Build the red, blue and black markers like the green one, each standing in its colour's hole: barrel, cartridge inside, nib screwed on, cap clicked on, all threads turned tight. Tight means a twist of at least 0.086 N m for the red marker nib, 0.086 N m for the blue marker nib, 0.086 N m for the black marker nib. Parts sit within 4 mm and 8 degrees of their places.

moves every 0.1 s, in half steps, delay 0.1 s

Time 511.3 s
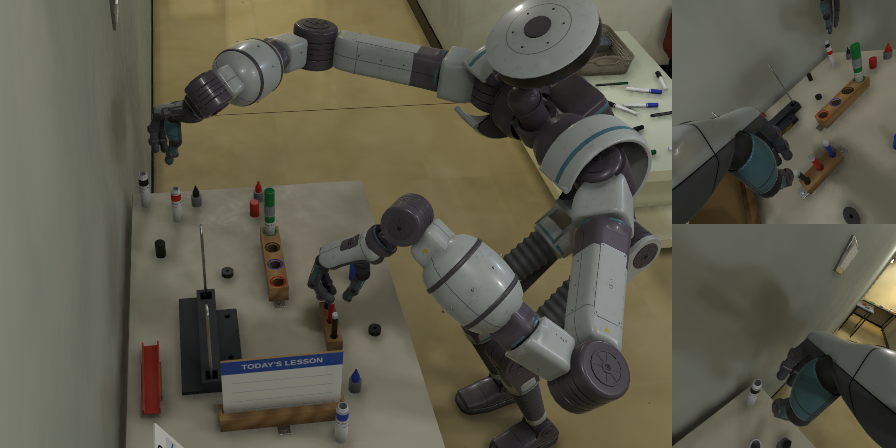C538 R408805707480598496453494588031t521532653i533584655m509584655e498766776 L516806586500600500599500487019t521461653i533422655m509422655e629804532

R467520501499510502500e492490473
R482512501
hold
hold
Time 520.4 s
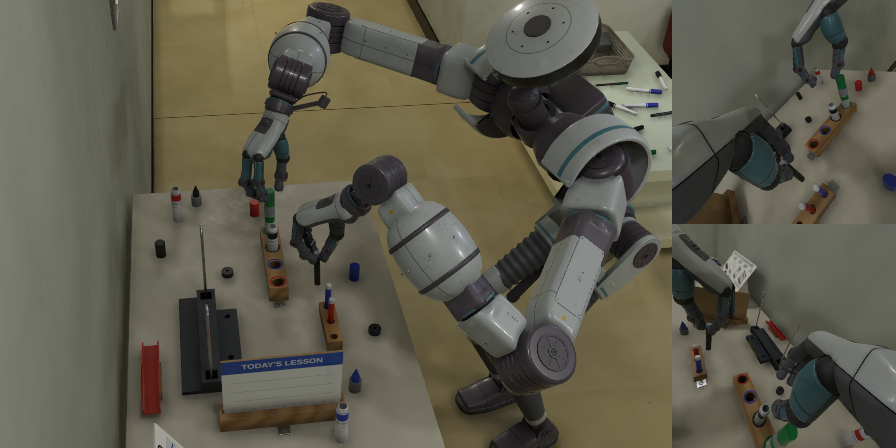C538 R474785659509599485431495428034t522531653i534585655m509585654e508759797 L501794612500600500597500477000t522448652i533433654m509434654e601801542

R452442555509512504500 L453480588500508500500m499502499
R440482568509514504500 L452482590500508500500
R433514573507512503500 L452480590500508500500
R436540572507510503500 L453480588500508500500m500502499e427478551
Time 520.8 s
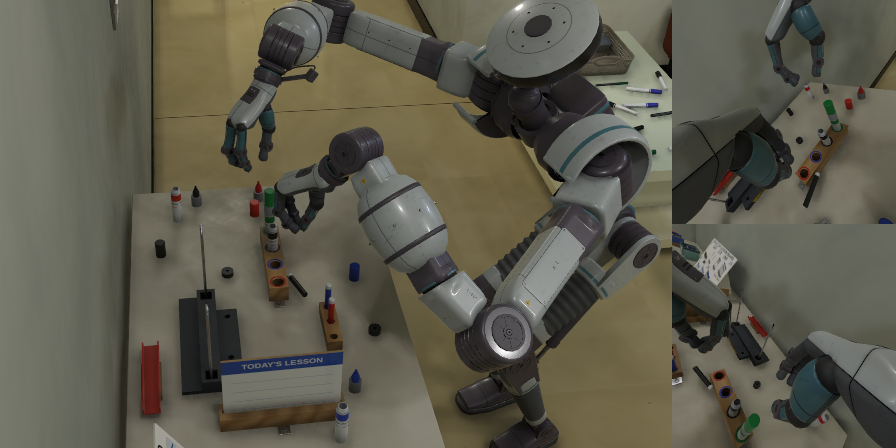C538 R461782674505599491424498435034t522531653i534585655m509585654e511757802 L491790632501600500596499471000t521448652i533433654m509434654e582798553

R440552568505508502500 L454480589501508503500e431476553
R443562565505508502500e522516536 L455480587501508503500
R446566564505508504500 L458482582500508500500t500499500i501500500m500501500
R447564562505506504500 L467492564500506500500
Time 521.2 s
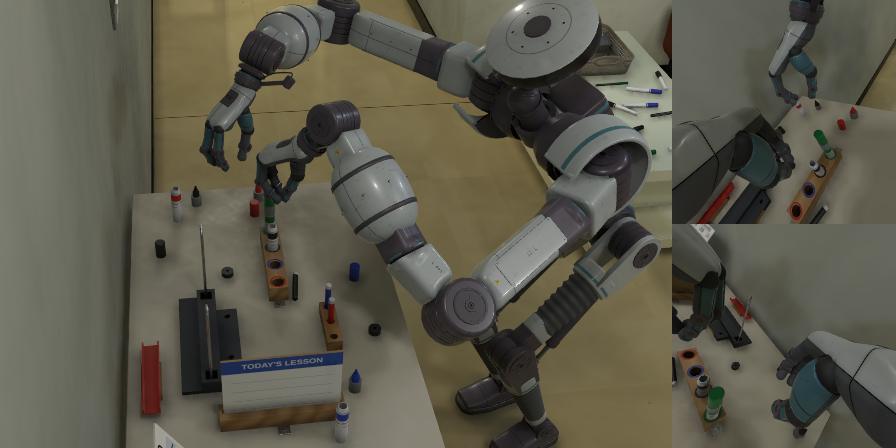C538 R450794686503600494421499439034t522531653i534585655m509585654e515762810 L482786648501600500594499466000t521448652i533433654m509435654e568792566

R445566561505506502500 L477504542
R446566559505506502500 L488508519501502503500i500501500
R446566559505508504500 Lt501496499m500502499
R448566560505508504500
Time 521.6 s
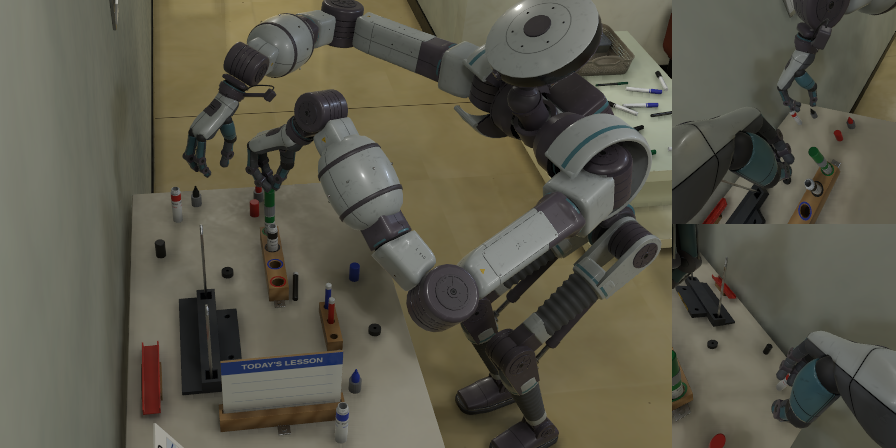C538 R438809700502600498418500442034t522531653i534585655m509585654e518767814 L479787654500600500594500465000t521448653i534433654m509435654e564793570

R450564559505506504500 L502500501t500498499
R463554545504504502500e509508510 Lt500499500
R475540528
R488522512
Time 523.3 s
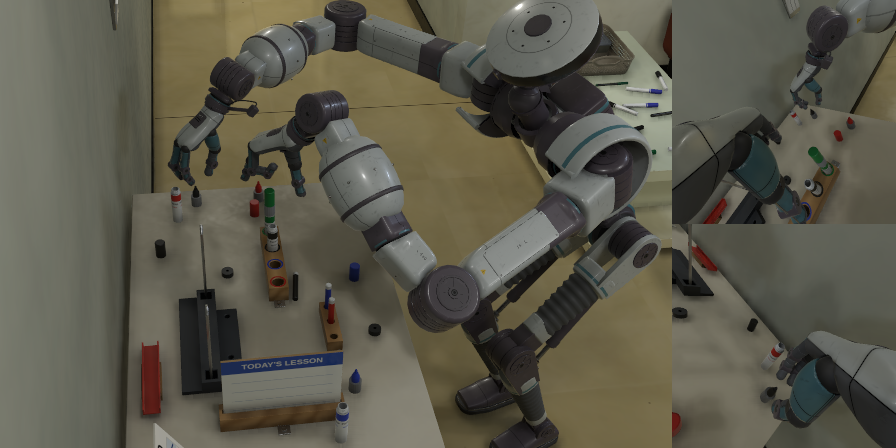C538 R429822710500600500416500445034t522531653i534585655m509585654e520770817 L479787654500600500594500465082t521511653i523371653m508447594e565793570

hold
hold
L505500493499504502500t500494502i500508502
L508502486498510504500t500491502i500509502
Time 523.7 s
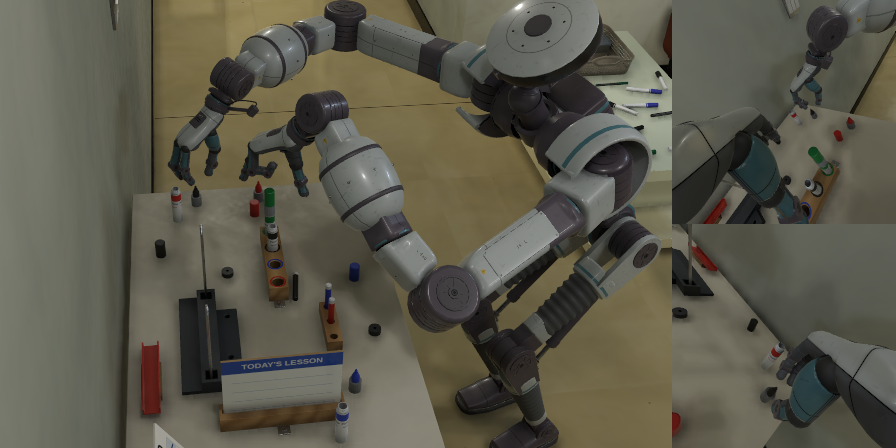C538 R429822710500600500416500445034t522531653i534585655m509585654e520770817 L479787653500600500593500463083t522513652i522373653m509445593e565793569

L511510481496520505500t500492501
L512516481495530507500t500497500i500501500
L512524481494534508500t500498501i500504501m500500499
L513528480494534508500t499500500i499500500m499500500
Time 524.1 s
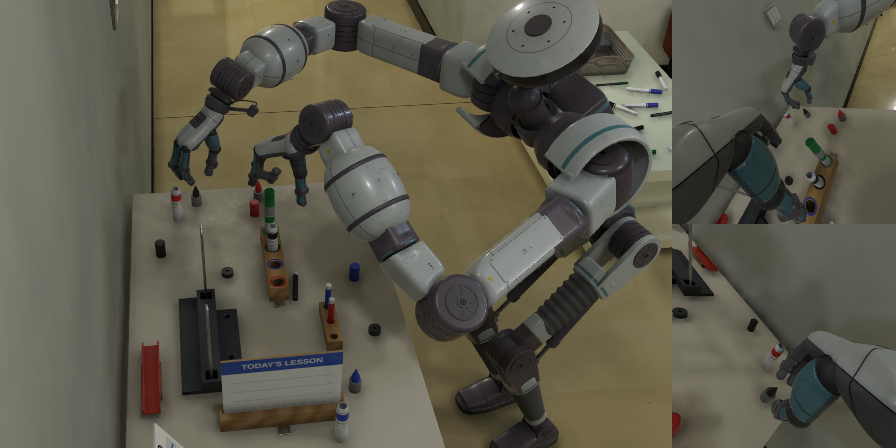C538 R429822710500600500416500445034t522531653i534585655m509585654e520770817 L482790649494600496584503446073t522506654i522380655m509445592e570796565

L514530478494532508500t500498500i500502500
L515532476494532508500t500495500i500504500m500501497
L516534474494534508500i500505501m500500496
L515534476494534508500t500501499i500497499m500500501
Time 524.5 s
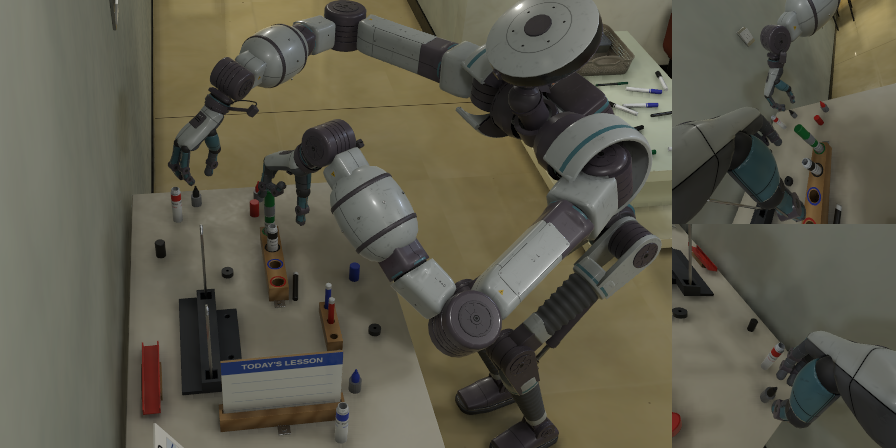C538 R429821710500600500416500445034t522531653i534585655m509585654e520770817 L485797644486599494567505426066t522501654i522384655m508446590e577802560

L515534476494534508500m500500503
L515534476495534507500
L515532476495532507500
L513532480494532508500
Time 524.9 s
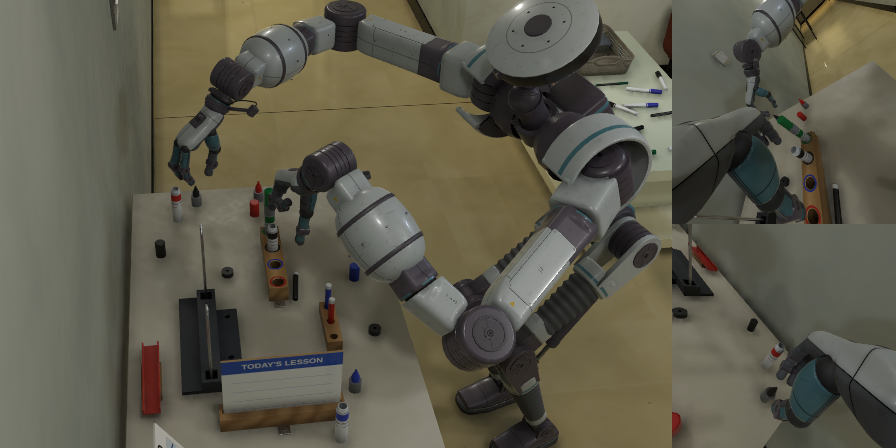C538 R429822710500600500416500445034t522531653i534585655m509585654e520770817 L488804639478597495546506411071t522504653i521380654m508446593e583808557

L513532480494534508500
L512532481494534508500
L510532482492534508500
L510532482492532508500
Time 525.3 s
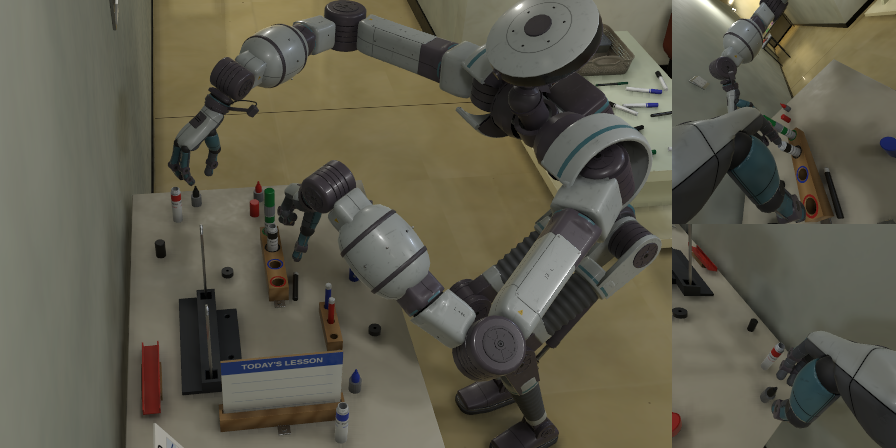C538 R429821710500600500416500445034t522531653i534585655m509585654e520770817 L490812635469595497518503402071t522504653i521380654m508446593e588812555

L509532484495530507500
L509534484496526505500
L510550482497516503500e522518490
L511564481e532524488
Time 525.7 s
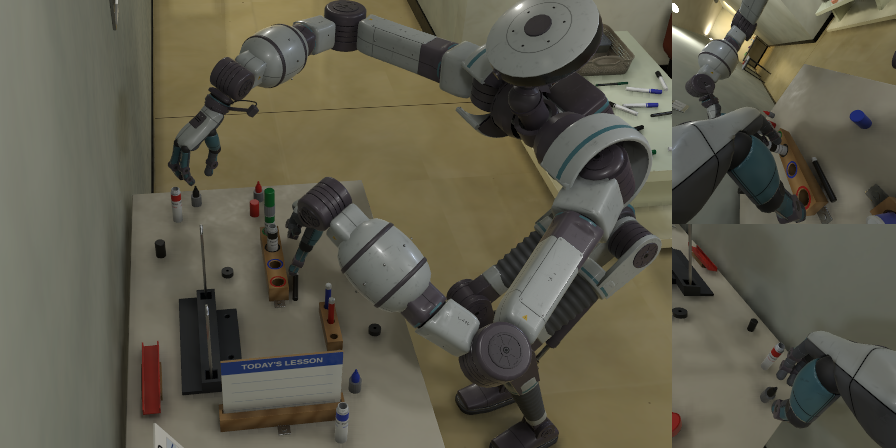C538 R429822710500600500416500445034t522531653i534585655m509585654e520770817 L492822631466594500502501400071t522504653i521380654m508446593e592815553

L508560486
L505544493
L503524499
L500508500
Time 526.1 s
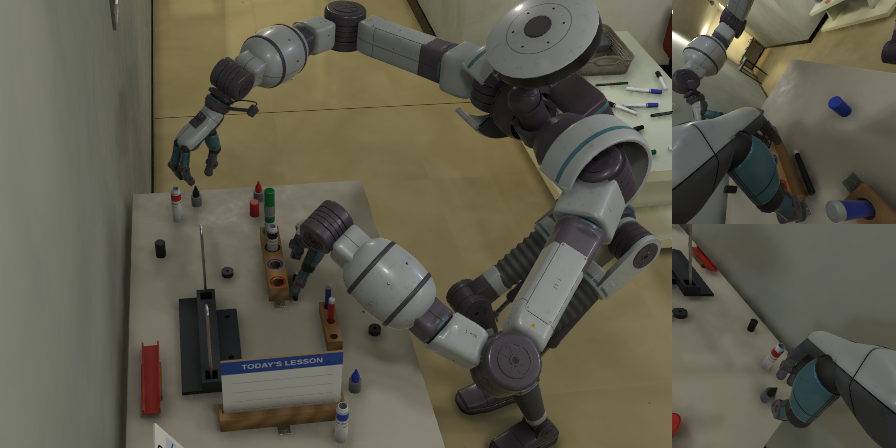C538 R429821710500600500416500445034t522531653i534585655m509585654e520770817 L493830630466594500503501400071t522504653i521380654m508446593e597820552

hold
hold
L500514500500502500500
L502528501
L502532501500502500500
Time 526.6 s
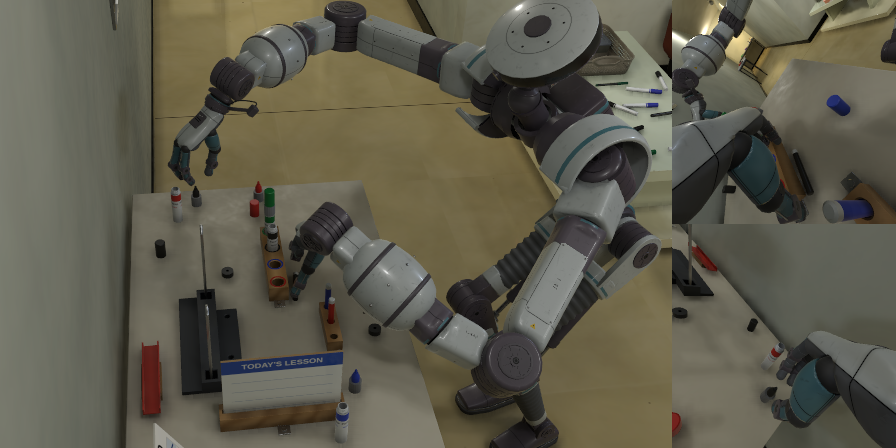C538 R429821710500600500416500445034t522531653i534585655m509585654e520770817 L493832630466594500502501400071t522504653i521380654m508446593e597821553

L502526501
L502524501
L500522500
L500520500
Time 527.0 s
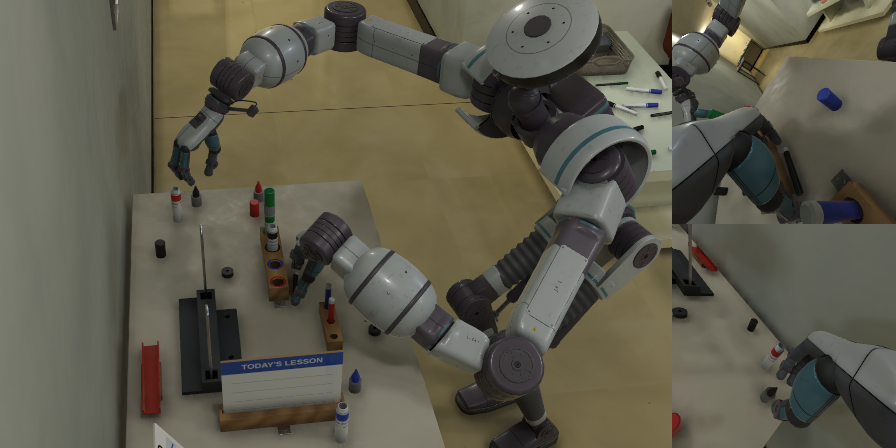C538 R429822710500600500416500445034t522531653i534585655m509585654e520770817 L494837630466594500501501400071t522504653i521380654m508446593e599824553

L500518500
L500512500
hold
hold
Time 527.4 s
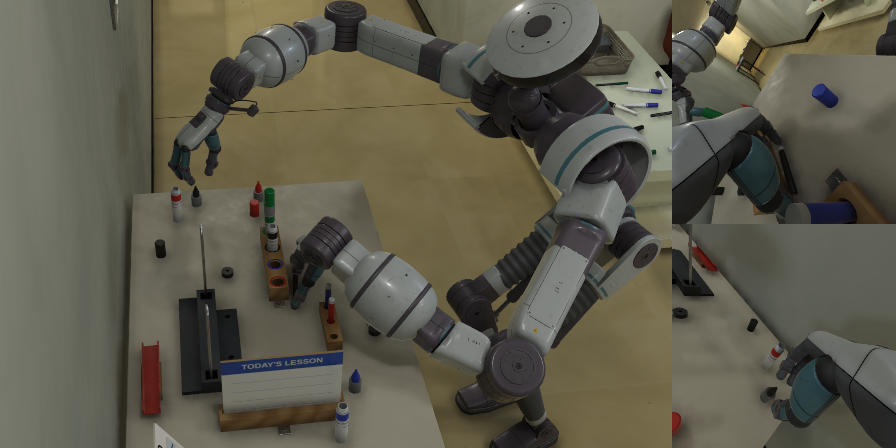C538 R430821710500600500416500445034t522531653i534585655m509585654e520770817 L494839630465594500501500400071t520504653i521380654m508446593e599824553

L498504499t501496501i500504501
R498502499 L498502499t501493501i500507501
hold
L500502500
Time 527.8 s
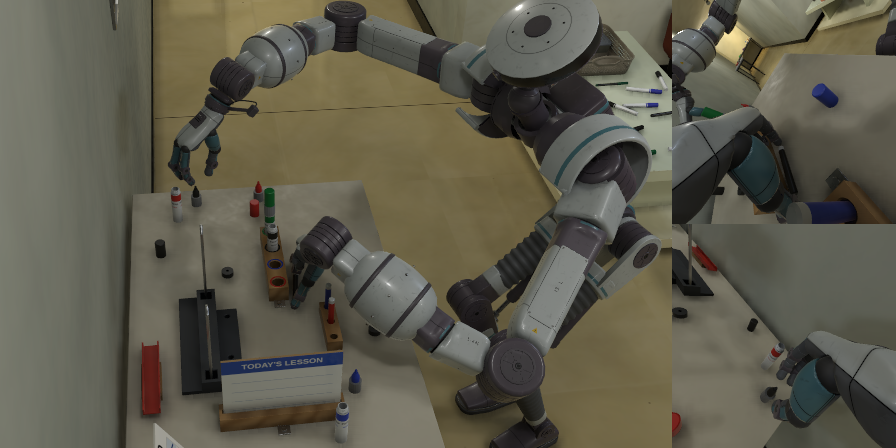C538 R429822710500600500416500445034t522531653i534585655m509585654e520771817 L494839630466594500501500400066t521501653i521384655m508446593e599824553

Lt501495500i500504500
hold
Lt501496500i500503500
Lt501495500i500504500
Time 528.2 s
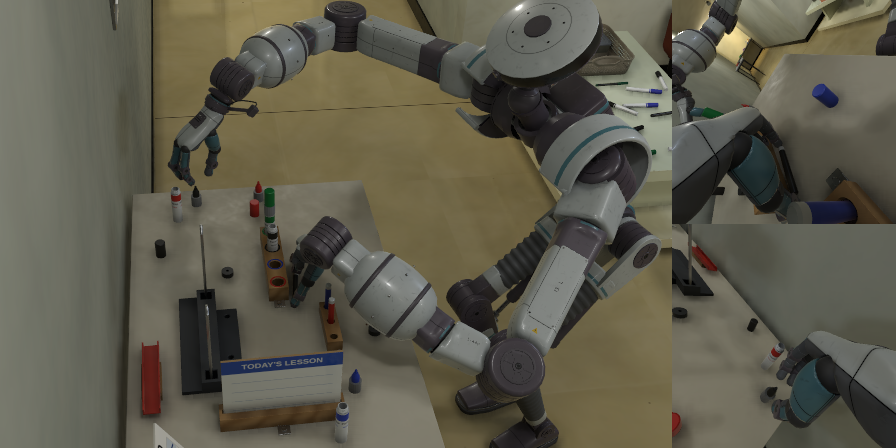C538 R429822710500600500416500445034t522531653i534585655m509585654e520771817 L494839630466594500501500400061t520499653i521388655m508446593e599824553

Lt501494500
Lt501494500i500504500
Lt501498500i501500500
Lt502496500i501503500m500500499
L500502500t502493501i501506501m500500496
L503496503t501493501
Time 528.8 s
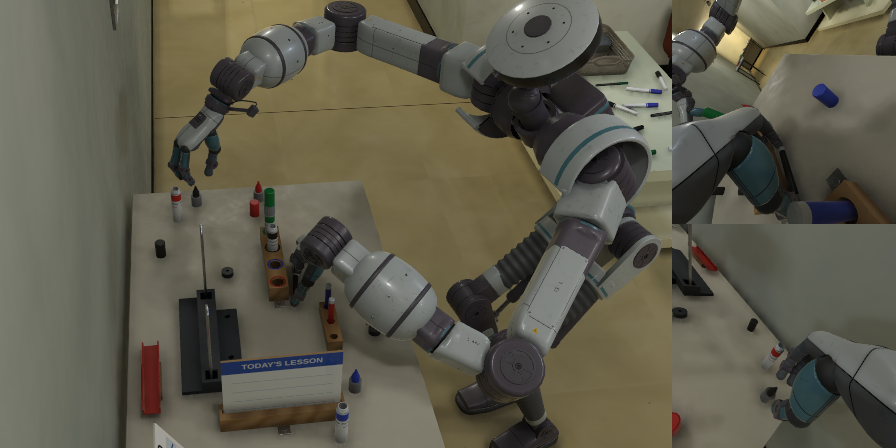C538 R429822710500600500416500445034t522531653i534585655m509585654e520771817 L494839630466594500501501400057t520496653i521390655m508446591e599824553

L507488510t501492501i500507500m500500496
L519488521m500500496
L529494533m500500496
L536498538m500500496
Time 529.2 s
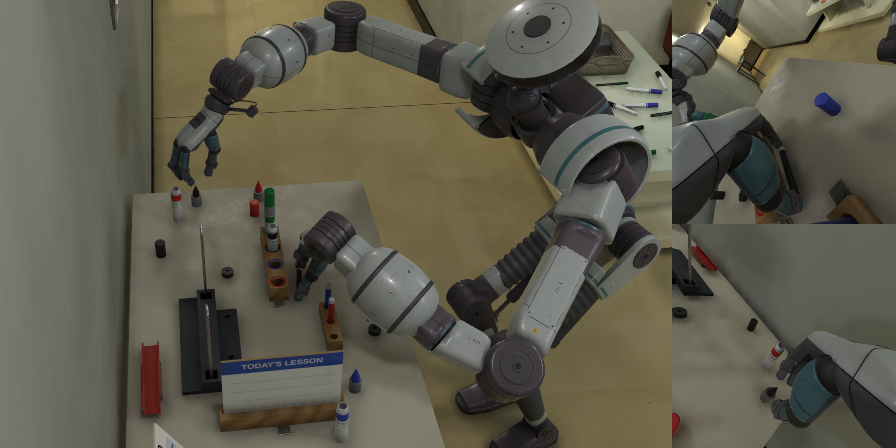C538 R429822710500600500416500445034t522531653i534585655m509585654e520771817 L498837635466594500501501400056t521495653i521391654m508446585e600825553

L536500538
L534502537m500500496
L531504533e505502498
L521508522
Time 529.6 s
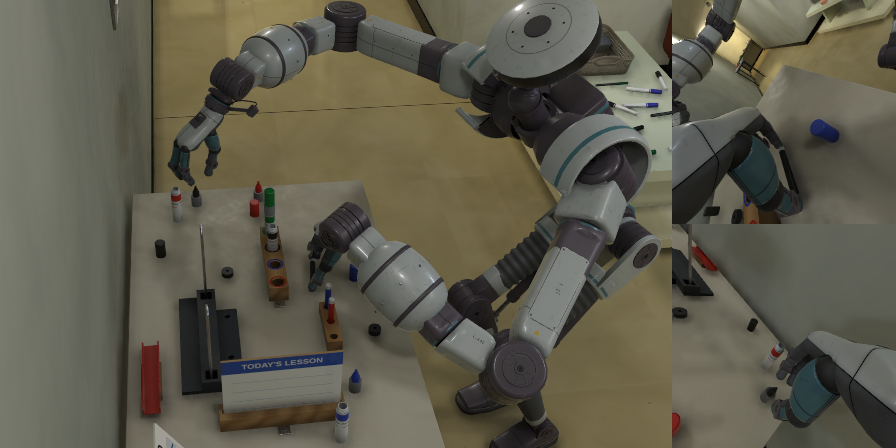C538 R429822710500600500416500445034t522531653i534585655m509585654e520771817 L505838642466594500501500400056t521495653i521391654m508446582e601826553

L509510510
L503508503
hold
L500502500
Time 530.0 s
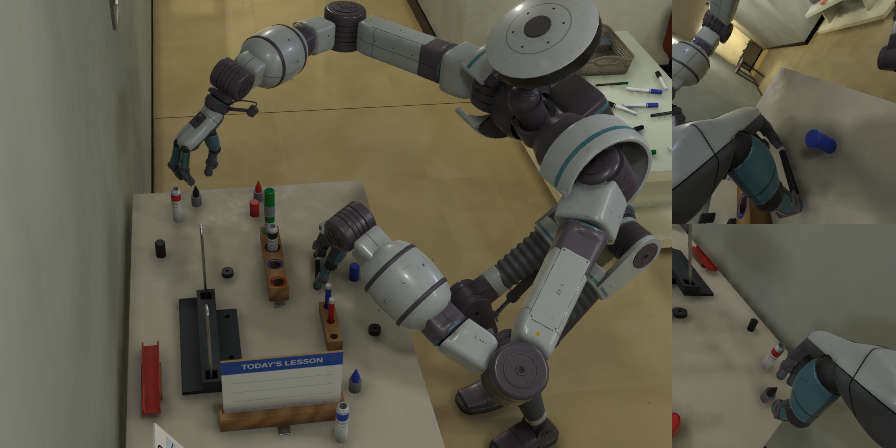C538 R429822710500600500416500445034t522531653i534585655m509585654e520771817 L506839644466594500501501400057t520495653i521391654m508445581e602827553

hold
Lt500495500i501505500m500499500
Lt500498500i500502500m500499500
Lt500501500i500499500m500501500
L500502500500500500500m500501500
Lt500501500i500499500
Lt501501500i500499500
Lt501504500i500497500
Lt501507500i500494500m500500504
Lt501508500m500500507
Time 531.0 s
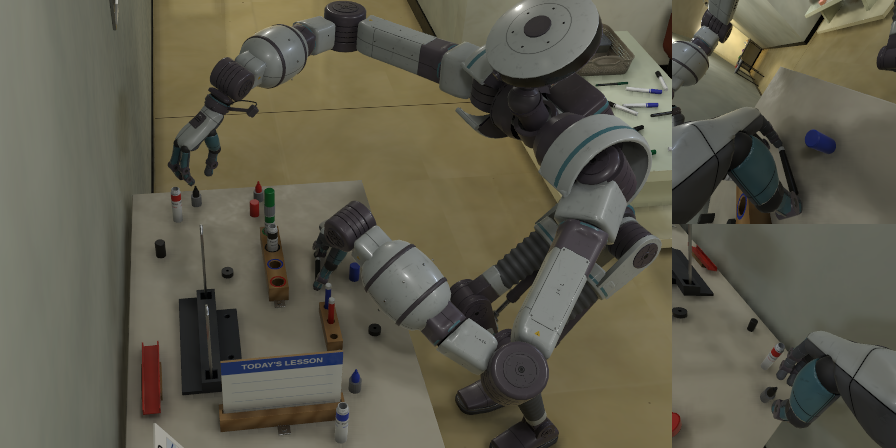C538 R429822710500600500416500445034t522531653i534585655m509585654e520771817 L506839644466594500501500400061t520498653i521387654m508446581e602827553

Lt501506500m500500508
L500498500t501502500m500500507
L500492500t501498500m500500505
L500484500t500496500
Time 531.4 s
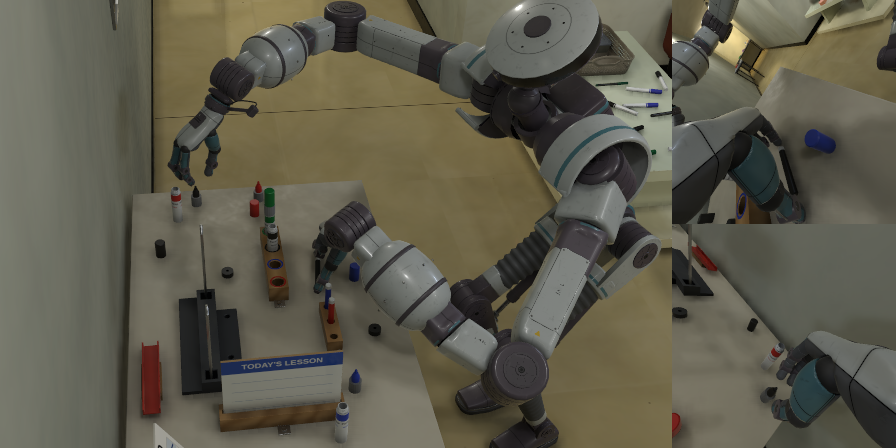C538 R429822710500600500416500445034t522531653i534585655m509585654e520771817 L506839644466594500501500400070t521505653i521383654m508446590e602827553

L500478500
L500476500500498500500i501503500m500499501
L498484499503488497500t500496500i501506500
L498492499504476495500t500493500i500509500
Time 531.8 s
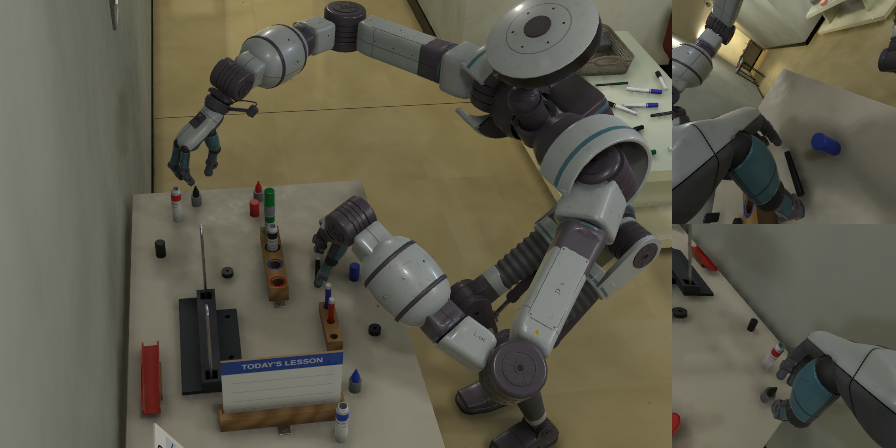C538 R429822710500600500416500445034t522531653i534585655m509585654e520771817 L506834644466594500503501400065t521501653i521385654m508446593e601825553

L498496499505468493500t500490500i500510500
L500494500507466494500t500490500i500511494
L498494499507466494500t500490495i501511488
L498496499507466494500t501489487i502510483
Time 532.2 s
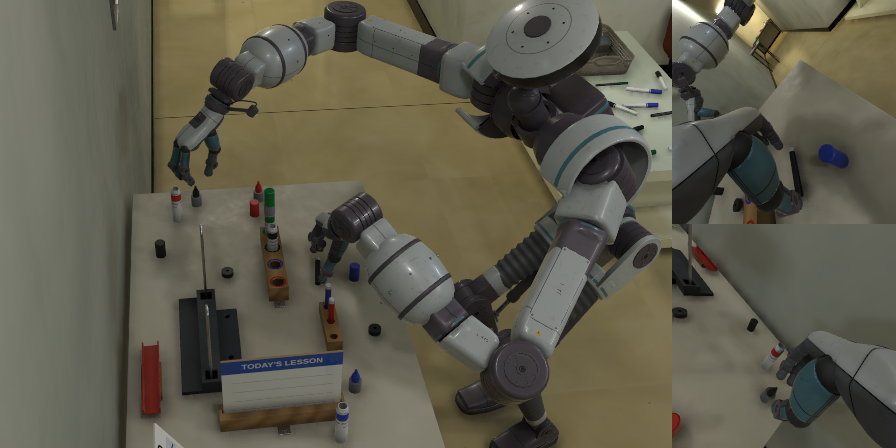C538 R429822710500600500416500445034t522531653i534585655m509585654e520771817 L506833643472596496530505405044t522488652i522401648m508445593e602826553

L498496499507464494500t502490484i503509487
L498496499506464496500t502494487i502509493
L498496499506466496500t501494491i501510498
L498496499505466493500t501492495i501506499
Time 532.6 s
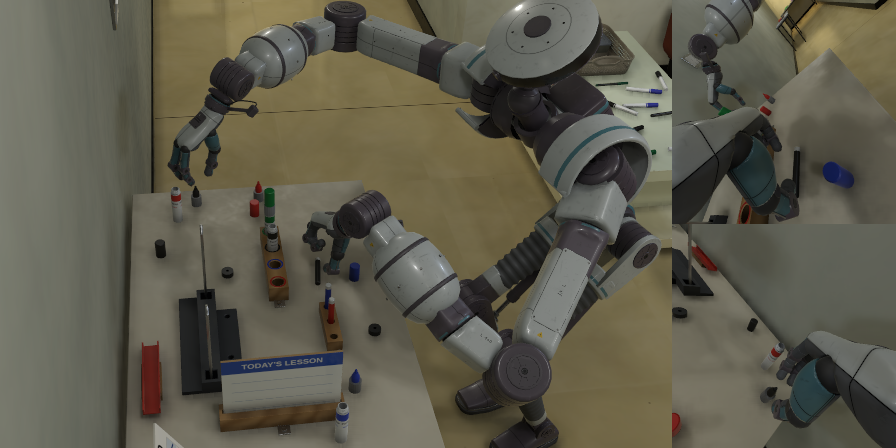C538 R429822710500600500416500445034t522531653i534585655m509585654e520771817 L506832643477597494551507415029t524478637i525411636m508445593e603828553

L498494499505466493500t500490498i501506500
L498494499507466494500t500492500
L499496497507464494500t500494500
L499496497504464495500t500499500
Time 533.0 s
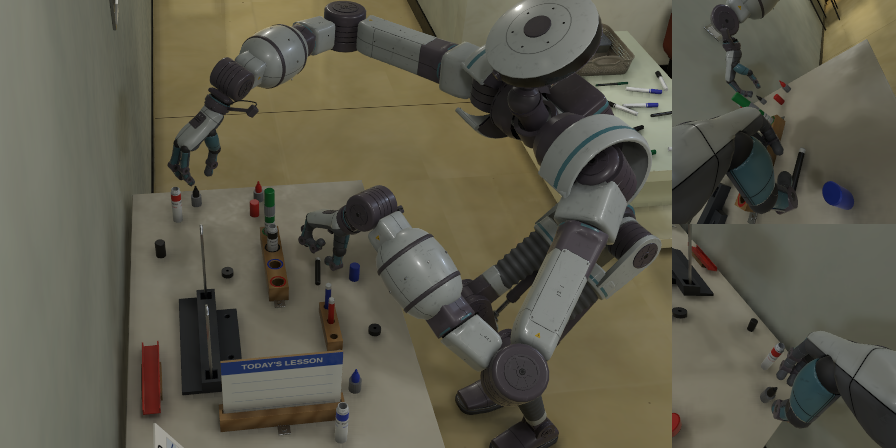C538 R429822710500600500416500445034t522531653i534585655m509585654e520771817 L506832643484598493572508431015t524468634i526418636m508445593e602829555

L498496499504466495500t500499500
L498496499505466493500t500503499i500501499
L498494499507466494500t500499499i500503499m500500498
L496494498507466494500t500498500i500500499m500501500e484502511
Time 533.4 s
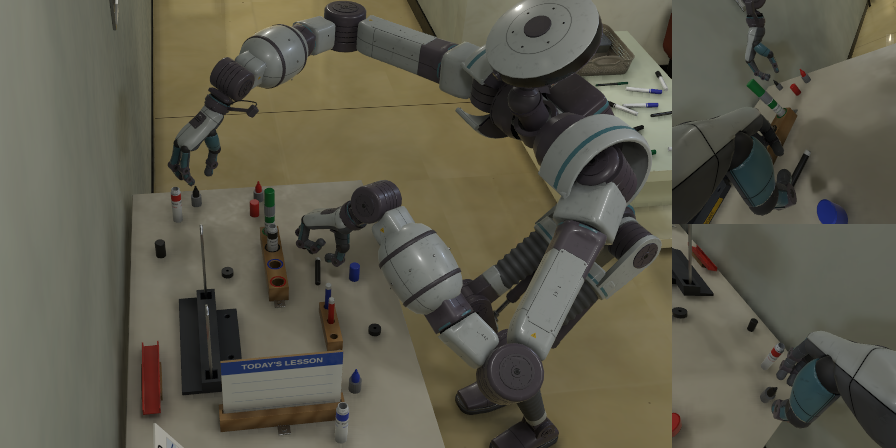C538 R429822710500600500416500445034t522531653i534585655m509585654e520771817 L506831642490599494588506453015t524467633i526419635m508445593e600831558

L499496497505466493500i500499500
L499496497505466493500m500500501
L498496499505464493500
L498496499505464493500
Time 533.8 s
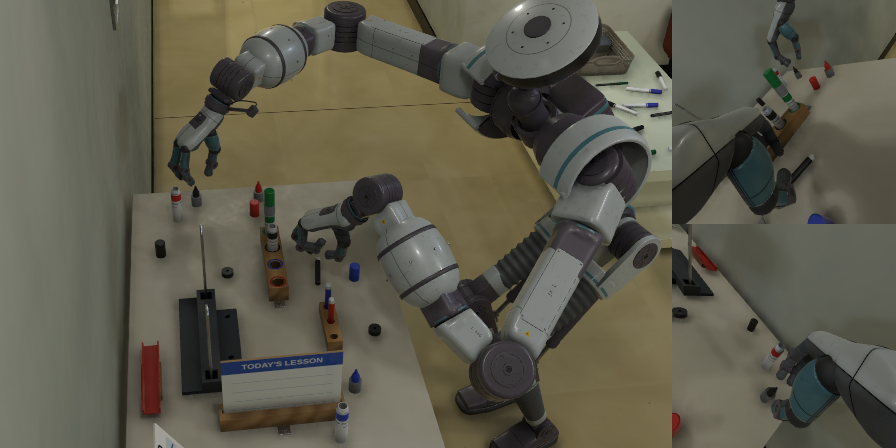C538 R429822710500600500416500445034t522531653i534585655m509585654e520771817 L505829642496600498598503482012t524465634i526419635m508446593e596832561

L498496499504468495500
L497496497504474495500
L499498497502484496500
hold
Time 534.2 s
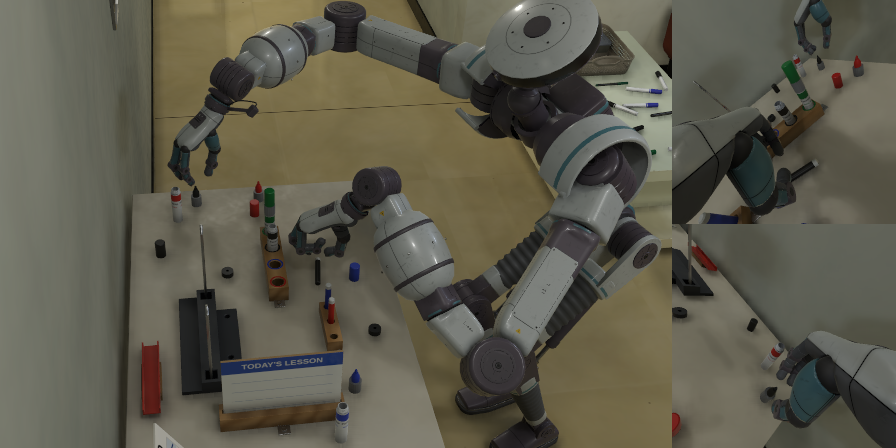C538 R429822710500600500416500445034t522531653i534585655m509585654e520771817 L505829641500600501600500500012t524464634i526419635m508446593e592833564

hold
hold
L500514500
L500530500
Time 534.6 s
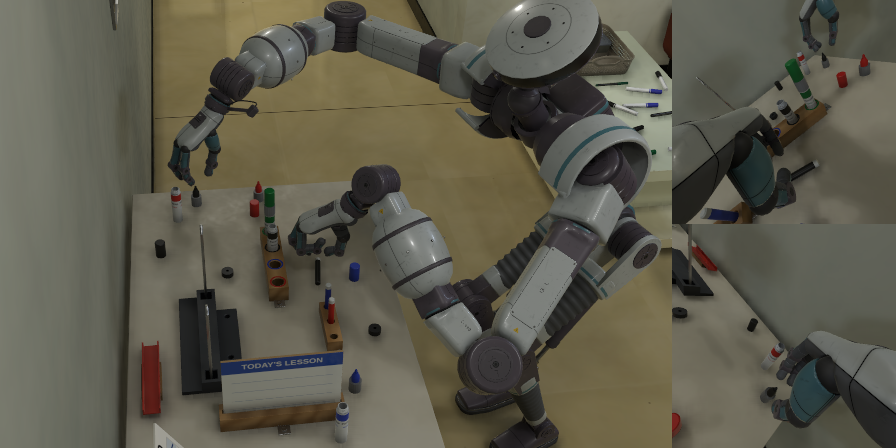C538 R429822710500600500416500445034t522531653i534585655m509585654e520771817 L505830641500600500600500501012t524464634i526419635m508446593e593834564

L501542498
L499544497
L499538497
L500532500e517510496
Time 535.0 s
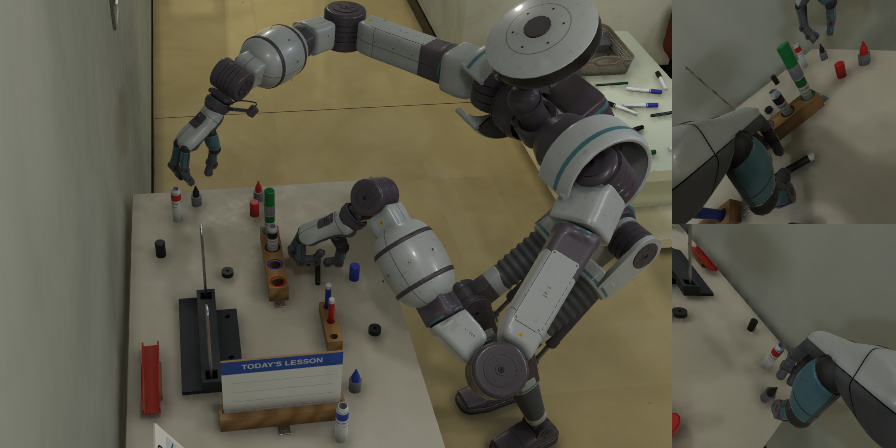C538 R429822710500600500416500445034t522531653i534585655m509585654e520771817 L505839641500600500600500501012t524464634i526419635m508446593e597838564

L502528501e515506496
L500524500
L500522500
L500520500
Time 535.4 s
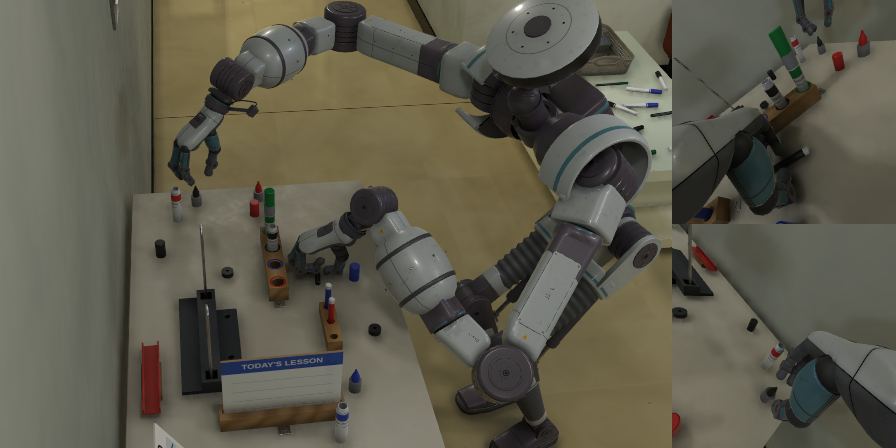C538 R429822710500600500416500445034t522531653i534585655m509585654e520771817 L505844641500600500600500501012t524464634i526419635m508446593e600839564

L501512498
hold
L500510500
Li499500502
Lt500499500
L500508500t500496500i500504501
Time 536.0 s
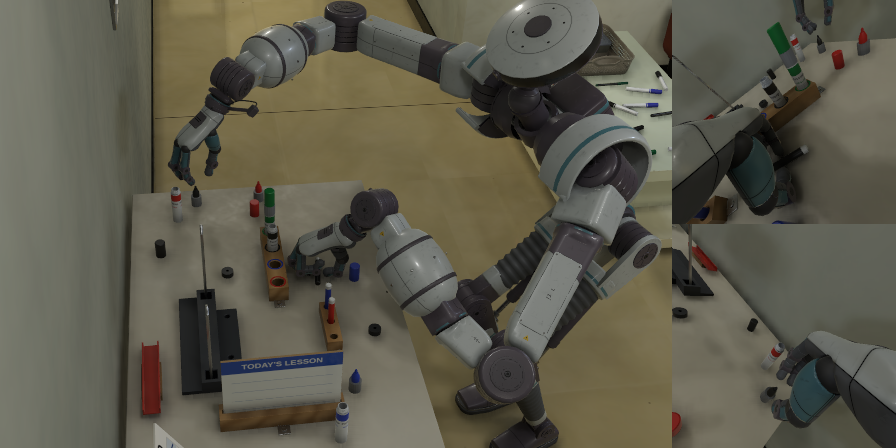C538 R429822710500600500416500445034t522531653i534585655m509585654e520771817 L505844641500600500600500501012t524464633i526419634m508446593e600840564

L501506498
Li500504501
Li500504501
Lt500499500i500504501
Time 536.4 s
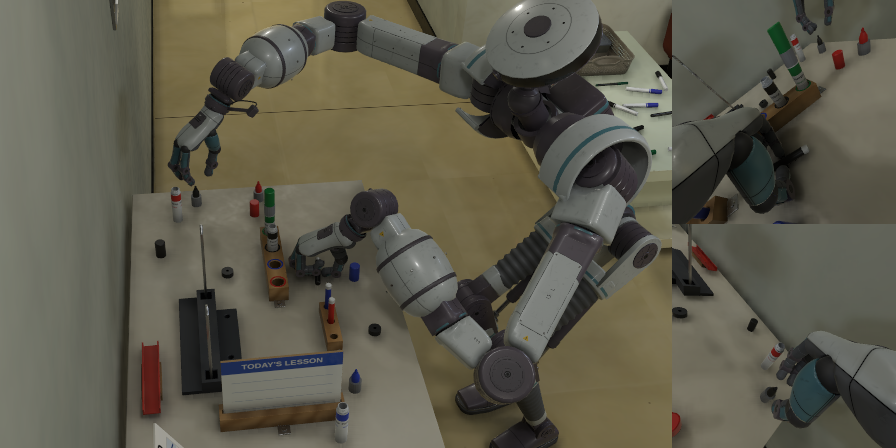C538 R429822710500600500416500445034t522531653i534585655m509585654e520771817 L505844641500600500600500501005t524460633i527425634m508446593e600840564

Lt500498500i500504501
Lt500497500i500504501
Lt500496500i500504501
Li500504501
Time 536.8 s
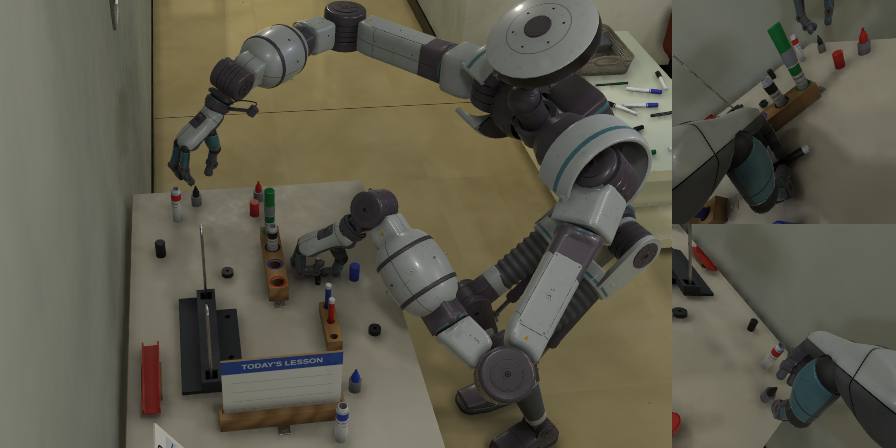C538 R429822710500600500416500445034t522531653i534585655m509585654e520771817 L505844641500600500600500501001t524458633i527429635m508446593e600840564

Lt500500499i500499500
L502504501t500498498i500501499m500500496
L502500501
L500492500t500497499i500503499m500500496
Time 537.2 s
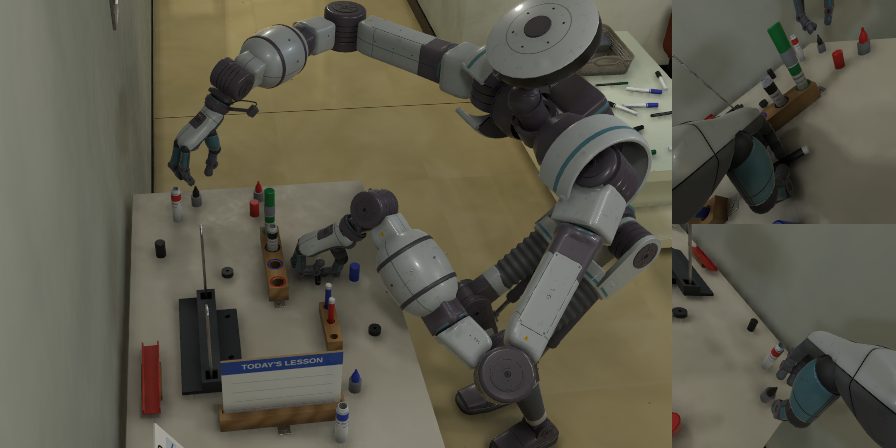C538 R429822710500600500416500445034t522531653i534585655m509585654e520771817 L505844641500600500600500501000t524458632i527428634m509445590e600840564

L499484502i500503500m500500496
L500480500m500500496
L500472500m500500496
L500462500t501497500i501503499m500500496
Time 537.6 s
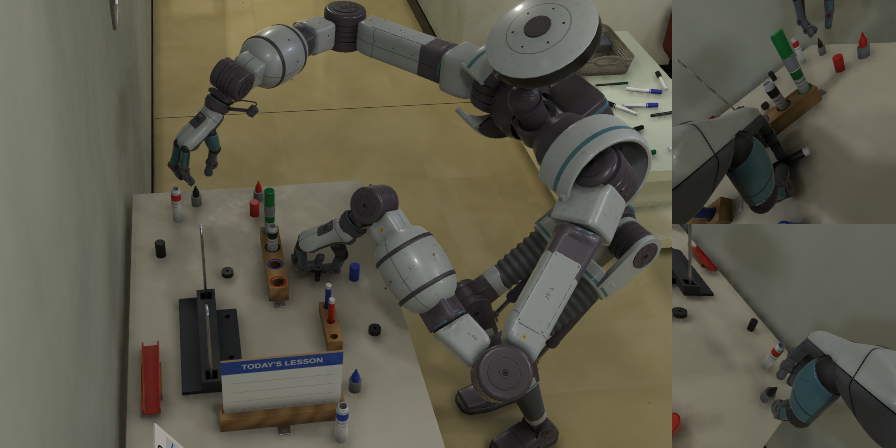C538 R429822710500600500416500445034t522531653i534585655m509585654e520771817 L505840641500600500600500501000t524458632i527429635m509445585e598838564

L500462500m500500496
L500470500
L500484500
Lt501496498i500504498m500499499
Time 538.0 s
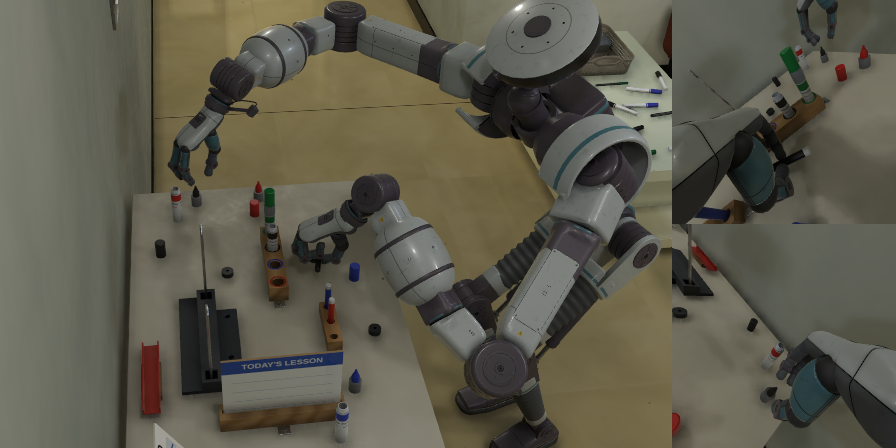C538 R429822710500600500416500445034t522531653i534585655m509585654e520771817 L505834641500600500600500501000t524458633i528429635m509445581e595835564

hold
hold
R510486493t500503500i499497500m500497500 L499484506502498501500
R524470484m500499500 L500470511505498502500
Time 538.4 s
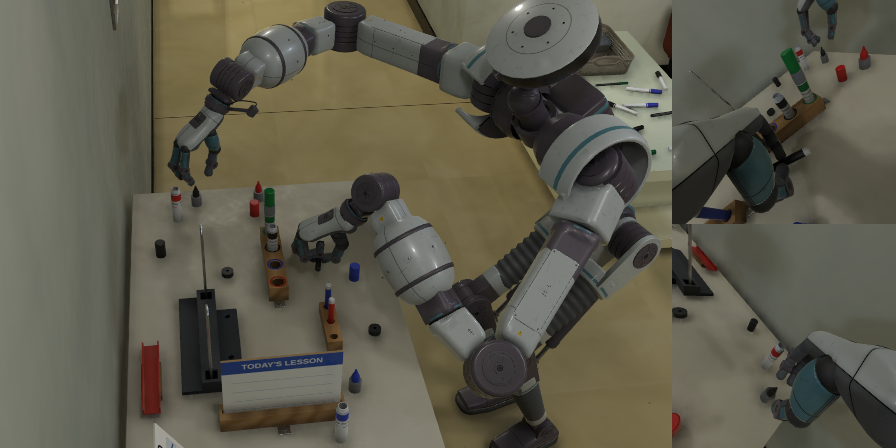C538 R430821710500600500416500445033t522531653i534584655m509584654e520770817 L505833641500600501600500502000t524457633i527430635m509444581e594835565

R548460471500496500500t500501500i500498500 L500470509517494505500
R569460458500492500500i500499500m499500500e503482503 L503482503527490508500e527522499
R579458449500492500500t500503499i500498499m500498499 L502488501531488509500
R582458448500492500500t499500500i500500499m500499500 L503488503533490510500
